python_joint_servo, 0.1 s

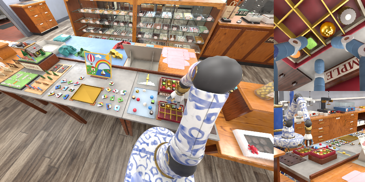R joints -10 23 -17 122 11 37 -36, 440 -29 63, 0 0 -100, 93 38 0, 43, tips 0 -30 146, 25 15 146, -25 15 146. Torso joints 525. Base. Camera 12 168 714, 59 14 -80, 23 -97 0
arm.servo_j([-0.180, 0.406, -0.296, 2.125, 0.194, 0.637, -0.637])
arm.gripper.move(0.043)
arm.move_thumb(0.000, -0.030, 0.146)
arm.move_index(0.025, 0.015, 0.146)
arm.move_middle(-0.025, 0.015, 0.146)
torso.move(0.525)
base.move(0.000, 0.000, 0.000)

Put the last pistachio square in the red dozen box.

arm.servo_j([-0.300, 0.408, -0.281, 2.115, 0.184, 0.643, -0.537])
arm.gripper.move(0.044)
arm.move_thumb(0.000, -0.029, 0.146)
arm.move_middle(-0.026, 0.015, 0.146)
